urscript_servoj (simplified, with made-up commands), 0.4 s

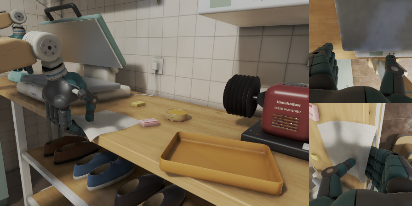R joints -11 13 115 -161 77 4, 425 -286 879, 44 11 -89, -90 5 -44, 30, tips 0 -29 179, 43 26 183, 14 26 183, -14 26 183, -43 26 183. L joints 22 37 91 38 -112 98, 500 420 995, 0 0 -100, 0 -100 0, 156, tips 0 97 180, 43 -93 183, 14 -93 183, -14 -93 183, -43 -93 183. Torso joints 668. Camera 68 -901 1115, 74 63 -24, 65 -76 3
right: servoj([-0.1882, 0.2342, 2.0096, -2.8069, 1.3513, 0.0769])
right: rq_move(206)
right: set_thumb([0.000, -0.029, 0.179])
right: set_index([0.043, 0.026, 0.183])
right: set_middle([0.014, 0.026, 0.183])
right: set_ring([-0.014, 0.026, 0.183])
right: set_little([-0.043, 0.026, 0.183])
left: servoj([0.3926, 0.6371, 1.5886, 0.6633, -1.9558, 1.7030])
left: rq_move(0)
left: set_thumb([0.000, 0.097, 0.180])
left: set_index([0.043, -0.093, 0.183])
left: set_middle([0.014, -0.093, 0.183])
left: set_ring([-0.014, -0.093, 0.183])
left: set_little([-0.043, -0.093, 0.183])
set_torso([0.668])

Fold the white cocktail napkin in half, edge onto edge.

right: servoj([-0.1810, 0.2346, 2.0060, -2.8081, 1.3840, 0.0817])
right: rq_move(222)
right: set_thumb([0.000, -0.025, 0.180])
right: set_index([0.043, 0.020, 0.184])
right: set_middle([0.014, 0.020, 0.184])
right: set_ring([-0.014, 0.020, 0.184])
right: set_little([-0.043, 0.020, 0.184])
